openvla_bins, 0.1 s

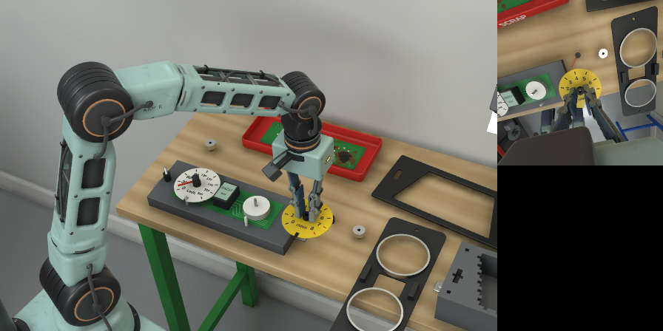R 112 84 1442, 10 71 70, 87 28 -41, 17. Base. Camera 1163, -9 -70 -70

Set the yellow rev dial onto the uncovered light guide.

114 121 134 128 128 128 16 128 128 128
